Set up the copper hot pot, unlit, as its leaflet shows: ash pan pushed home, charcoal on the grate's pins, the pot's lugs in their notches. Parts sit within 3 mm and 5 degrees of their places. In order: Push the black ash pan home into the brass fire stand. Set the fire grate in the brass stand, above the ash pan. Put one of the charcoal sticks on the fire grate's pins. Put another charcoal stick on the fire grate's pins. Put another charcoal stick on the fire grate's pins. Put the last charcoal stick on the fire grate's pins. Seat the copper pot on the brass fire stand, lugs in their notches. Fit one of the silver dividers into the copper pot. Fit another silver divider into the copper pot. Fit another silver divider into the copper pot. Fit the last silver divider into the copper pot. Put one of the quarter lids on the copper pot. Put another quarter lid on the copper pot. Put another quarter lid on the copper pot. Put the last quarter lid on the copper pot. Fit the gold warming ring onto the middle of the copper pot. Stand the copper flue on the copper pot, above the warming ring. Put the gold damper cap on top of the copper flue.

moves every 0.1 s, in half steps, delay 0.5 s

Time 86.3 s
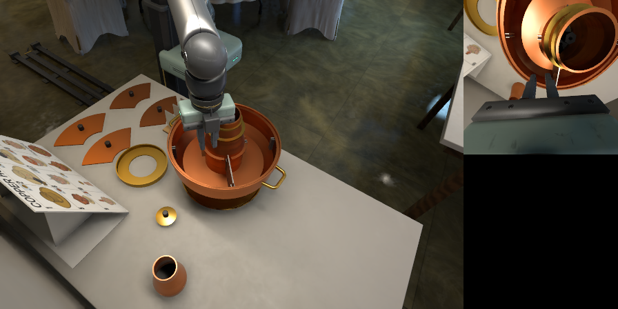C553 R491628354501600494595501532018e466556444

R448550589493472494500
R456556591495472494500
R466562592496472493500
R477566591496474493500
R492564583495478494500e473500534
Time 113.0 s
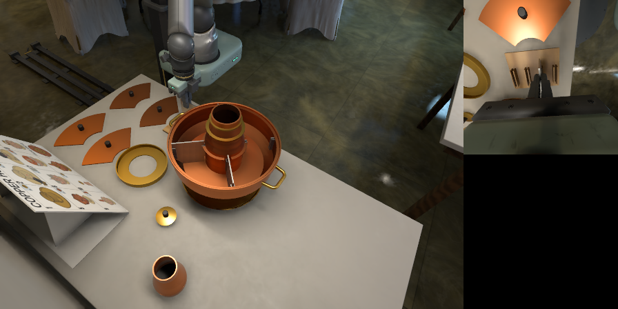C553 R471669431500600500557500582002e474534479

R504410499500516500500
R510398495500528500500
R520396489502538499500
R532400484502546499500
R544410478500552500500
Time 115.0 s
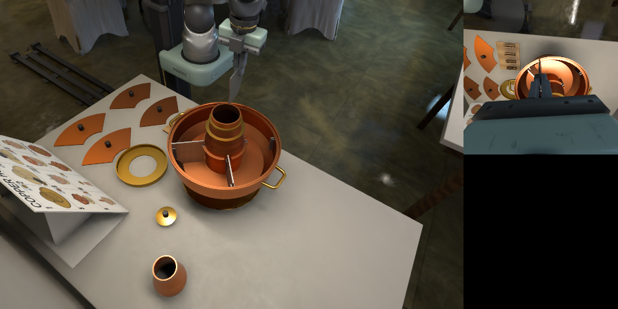C553 R515616406499600500588500452002e481532487

R520528435498548499500
R496520444498536499500
R484510462498524499500
R485504479500512500500
R492500491500504500500
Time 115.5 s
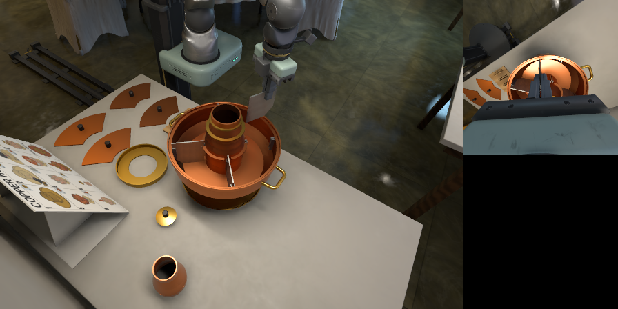C553 R533623389500600500545501411002e490541465

hold
hold
R496506501498500499500
R493514502
R495520503
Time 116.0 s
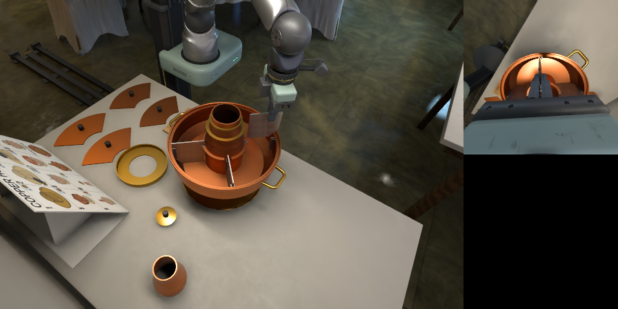C553 R534627377500600500516500401002e494548455

R500526500
R500536500
R500544500e498508487
R500548500e498510485
R500550500e502512486
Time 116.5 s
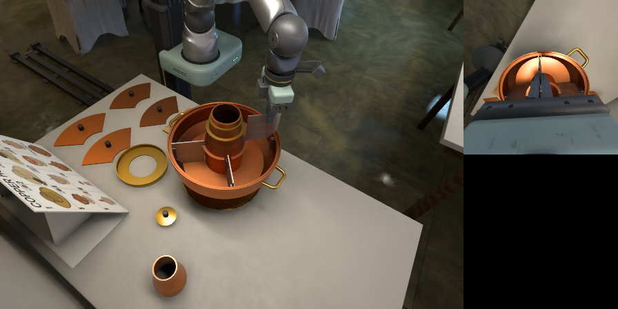C553 R533629376500600499516499401002e493547455

R502546501e504512487
R500538500e503510489
R499528502e502506492
R499520502
R499510502
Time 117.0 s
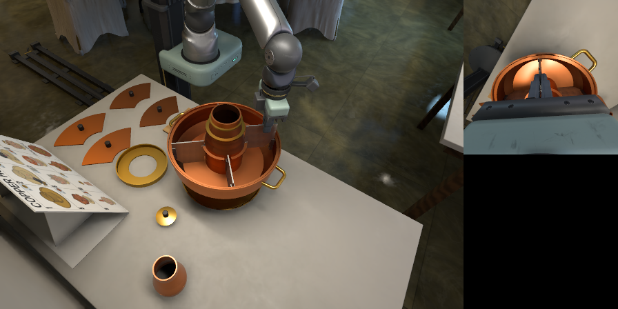C553 R532640376500600499516499401002e493549452

hold
hold
R499504502500500500516
hold
hold
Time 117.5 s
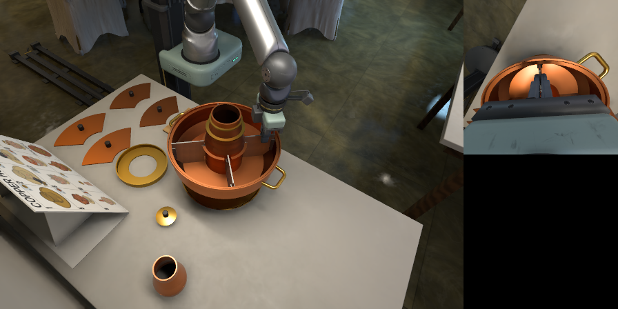C553 R532649376500600499516499401002e494552449

hold
R500488500
R500466500
R503450503
R508444507
R500448521502502501500
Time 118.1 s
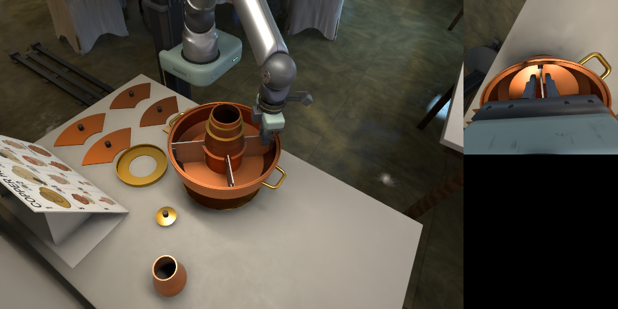C553 R532650377500600499516499401018e494552450

R478454539500504500500
R450466556500504500500
R423480569500504500500
R405494574502506501524
R400504575502506501500
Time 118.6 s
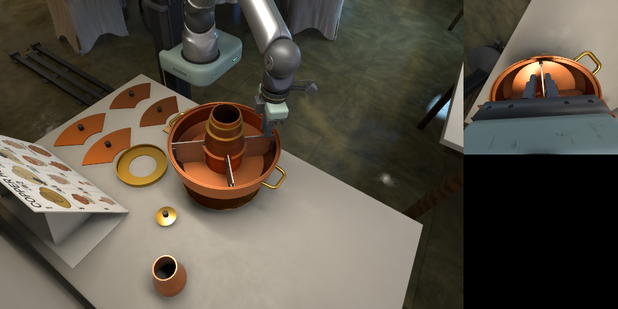C553 R533640377500600499516499401018e494549453

R400514570502506501500
R398520570500506500500
R398526570500506500500
R398530568502506501500
R399534564502506501500
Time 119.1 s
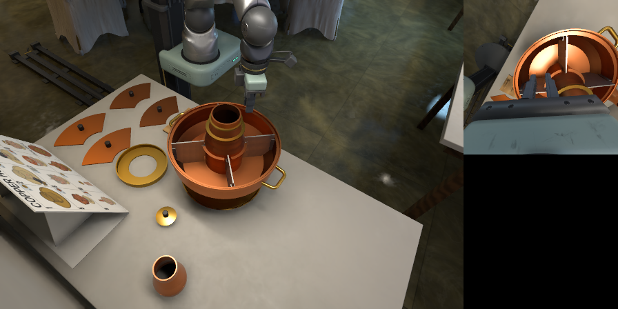C553 R517632394500600499512499401026e486538471

R401538564
R402544562501504502500
R403550561501506502500
R405556559500506500500
R408562556500506500500
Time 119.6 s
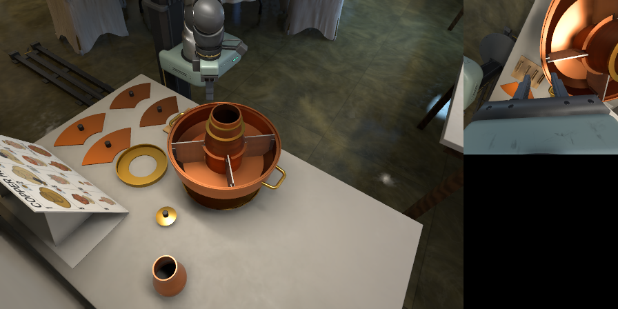C553 R489639413500600499506499400042e479531490

R416572552501506502500
R423582548e460514444
R439582538500504500500
R457578525500504500500
R478562512
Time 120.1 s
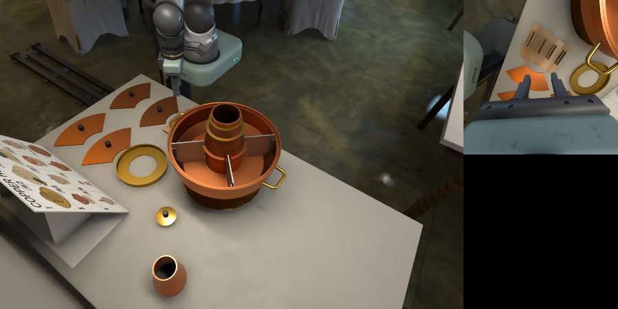C553 R461652431500600499501499400042e475530495

R492538506
R499518502
R500506500
hold
hold
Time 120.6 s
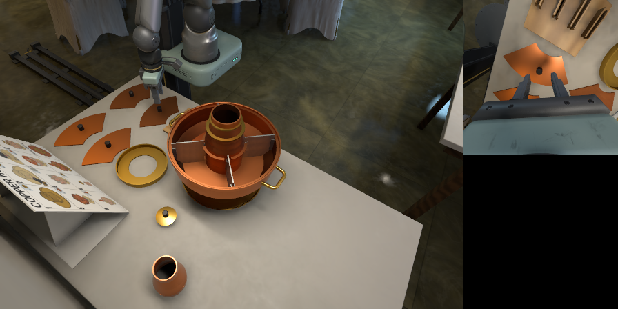C553 R443674442500600500497500400042e464535479

hold
R500518500
R499534502
R500538500
R500532500500502500490
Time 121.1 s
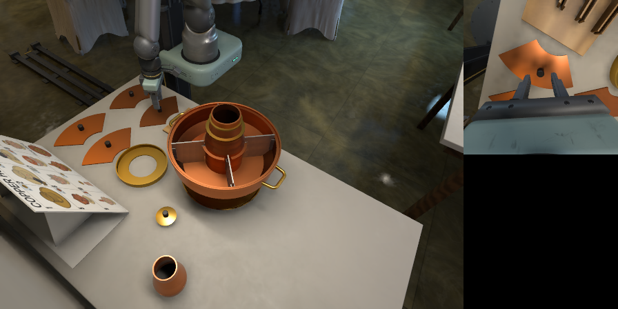C553 R441679443500600500497500400042e461537474

R498520499
R500508500500500500468
hold
R500500500
hold
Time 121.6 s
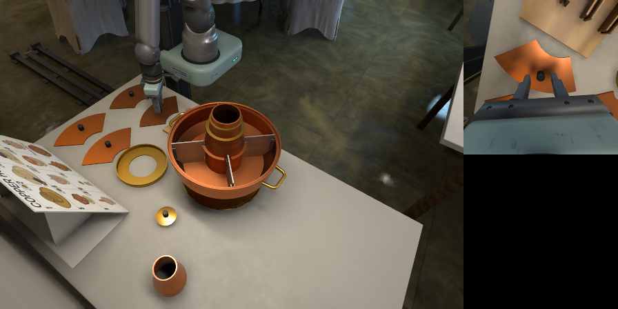C553 R442685443500600500497500400042e458541468

R500498500
R500480500500496500500
R502456499500488500500
R508430494500474500500
R515412486500460500500
R521408477500448500500
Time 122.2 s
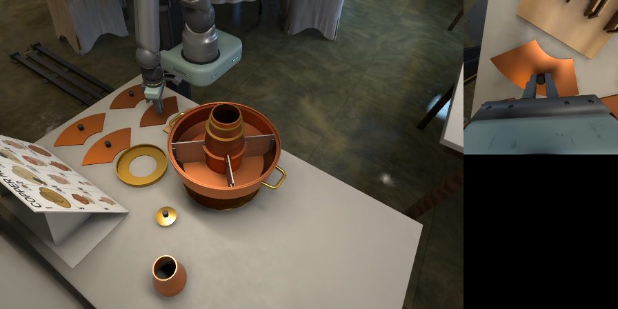C553 R441688443500600500496500400017e456542466

R527412473500444500500
R533416468500442500500
R536420463501440498500
R539426461501438498500
R539430460500436500500
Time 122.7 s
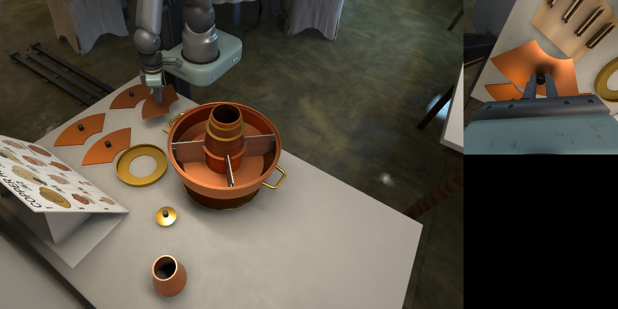C553 R444670441500600500521500402017e464535480

R542434458500436500500
R544436457500436500500
R545438455500436500500
R545440453501434498500
R545442453501434498500
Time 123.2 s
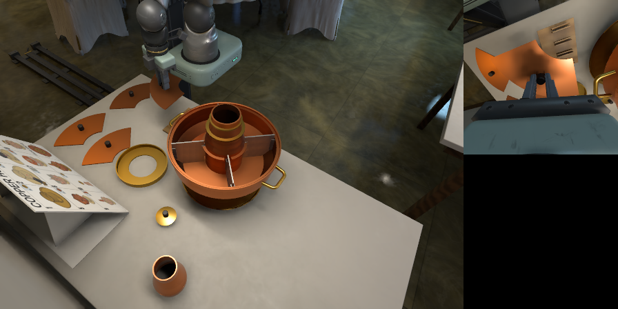C553 R455646430500600500576500435017e474530498

R548444452498436499500
R550448450498436499500
R551450448500434500500
R553450449500436500500
R553452447500436500500
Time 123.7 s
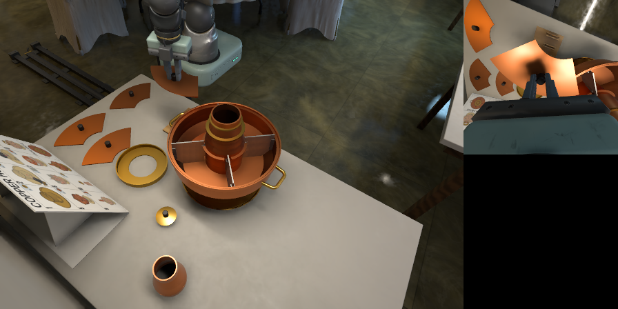C553 R466630419500600500599500487017e476530499

R554454445500436500500e493510454
R557456442501438498500
R558460440499440498500
R563464437498440499500
R565466436500442500500
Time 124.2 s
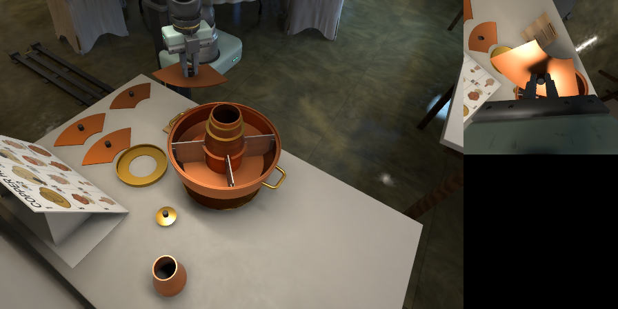C553 R480615405500600500588500548017e477531493

R566470432500446500500
R572480428498452499500
R575490422498460499500
R579510419500476500500
R577532419
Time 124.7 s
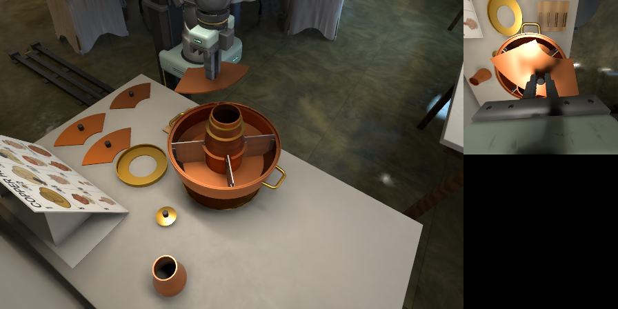C553 R497604388500600500545499589017e476535477

R565562430
R550586446498500499500
R529606465
R512616481
R500604494
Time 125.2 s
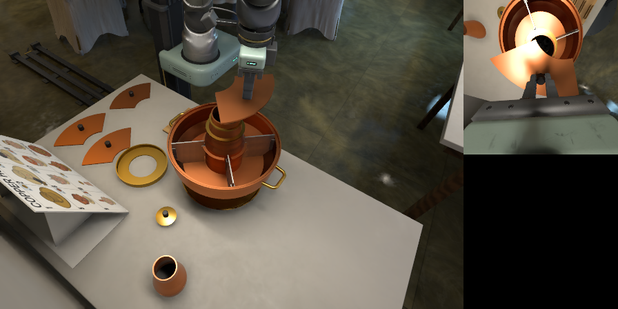C553 R517602367500600501510499599017e482548452

R494584500e484508489
R493554504
R495528503
R499510502
hold
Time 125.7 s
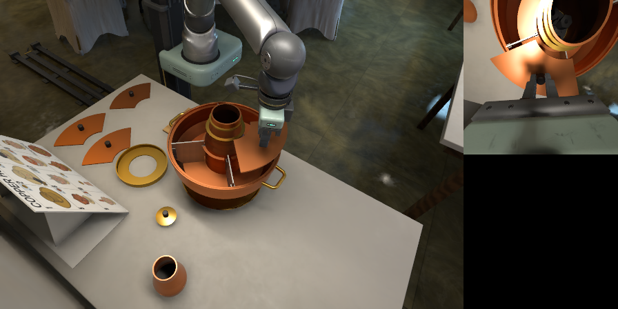C553 R527629355500600501510499600017e490563438

hold
R499498502
R499500502
R497504503
R497508503
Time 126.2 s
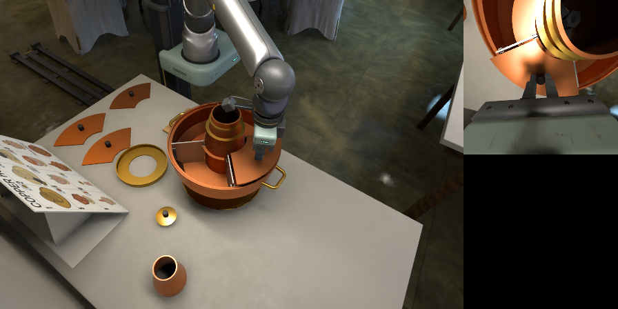C553 R526640356501600500510500599017e487564436

R498512501
R498518499
R499520502
R499516502
R500508500
R500502500
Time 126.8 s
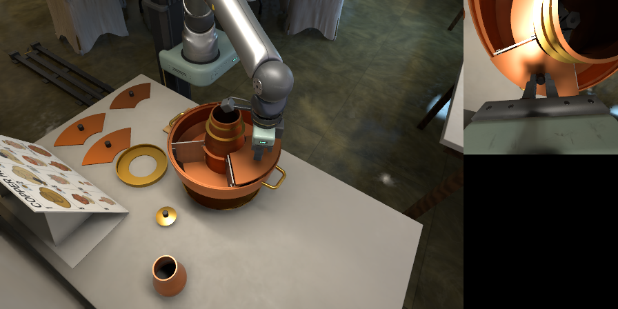C553 R526641357501600500510500599017e487563436

hold
hold
R500500500500502500515
hold
hold
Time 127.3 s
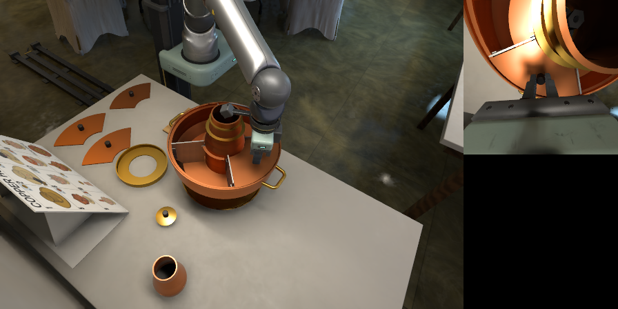C553 R526645357501600500510500599017e487564436

hold
R500496500
R500478500
R499452502
R493418502
R482394505
R461394513500498500500
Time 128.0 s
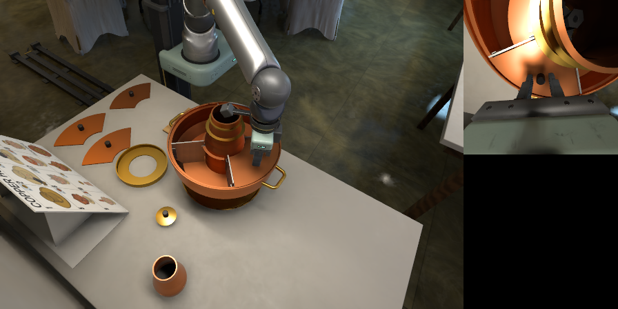C553 R526645357501600500511500599032e487564436

R437410523500498500510
R412436530
R393462535
R382488538
R380510539
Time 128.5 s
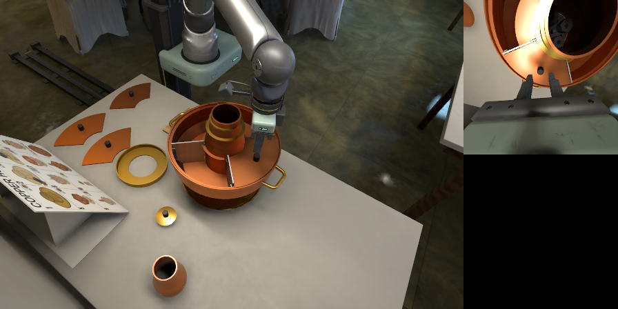C553 R523625358501600500511500599032e485557442

R382526540
R384536540e454480541
R384544538502498501500
R385550536
R391556536
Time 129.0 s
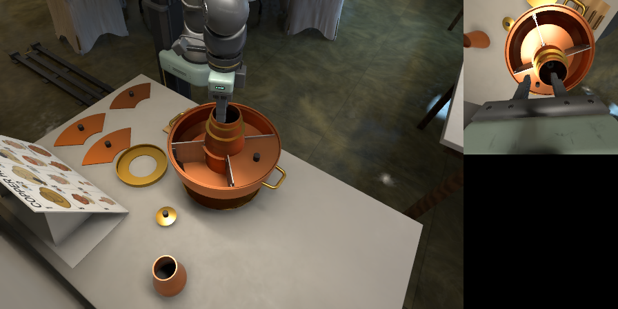C553 R498613366501600499510500599042e475547453

R393562537
R393566535
R396568534
R400572535
R402576533
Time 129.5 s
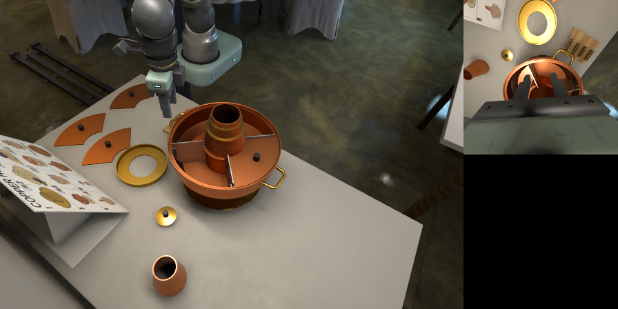C553 R466623377501600500509500600042e463542464

R403580531
R407584531
R412590530499498502500
R419592526e438542484
R437586521e444542483
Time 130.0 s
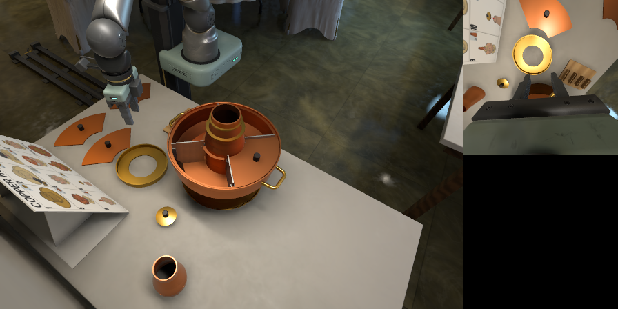C553 R436642387501600500509499600042e453543466

R458574515e462536480
R479550506
R491528503
R498512501
hold
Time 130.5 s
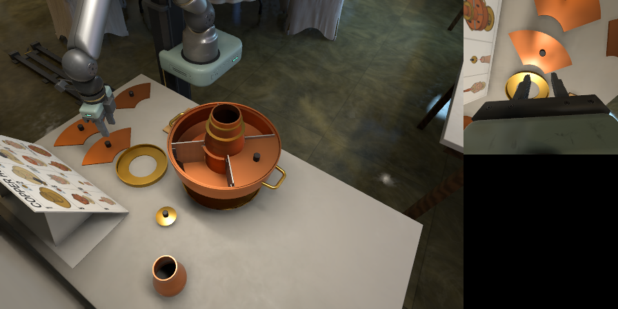C553 R411667395500600501508499600042e437552462

hold
hold
R500516500
R500534500
R500538500
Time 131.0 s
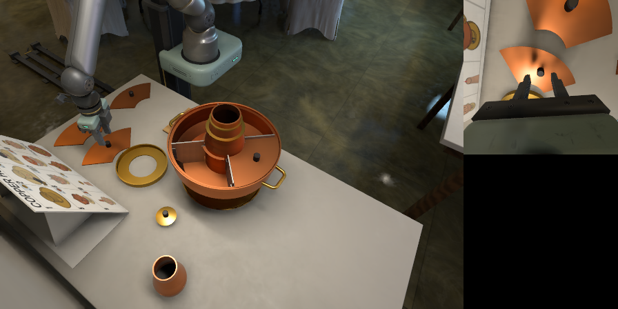C553 R405679398500600500508500600042e431558458

R500530500500500500490
R500520500
R498508499500500500468
hold
hold
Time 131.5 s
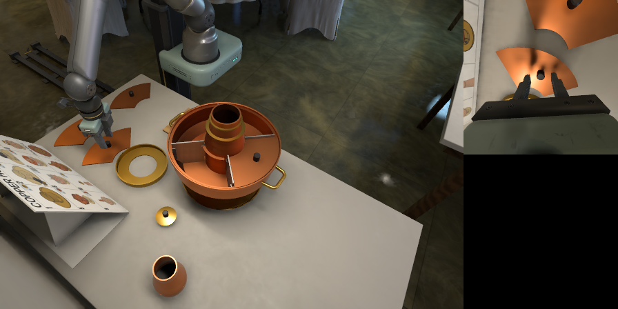C553 R405684398500600500509500600042e430560457

hold
R500496500
R502478501
R504454501500504500500
R516424503500514500500
R532402505500520500500
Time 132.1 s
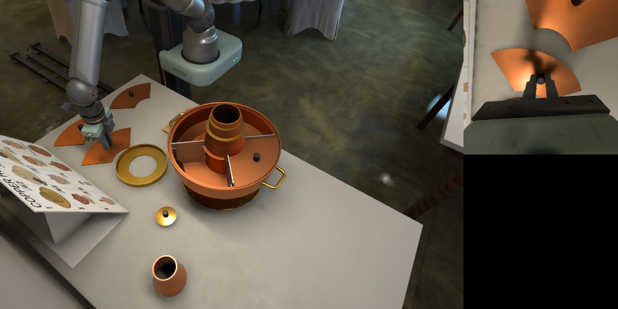C553 R405688398500600501508499600017e429563455

R552396507500526500500
R568404510501530498500
R582416512501532498500
R590424514500532500500
R596434514502534501500
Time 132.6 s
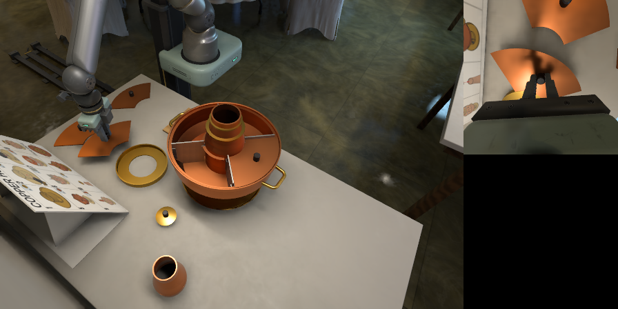C553 R407675398500600500516500599017e433557458

R600440513502536499500
R603446512501536498500
R605452511501538498500
R609458512500538500500
R610462510500538500500
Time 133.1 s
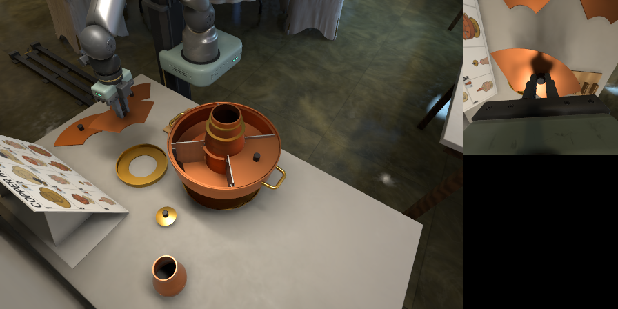C553 R431649401500600500547500588017e455539473

R610466510501538498500
R610470508501538498500
R612476509500538500500
R613480505500538500500
R612484502501538498500
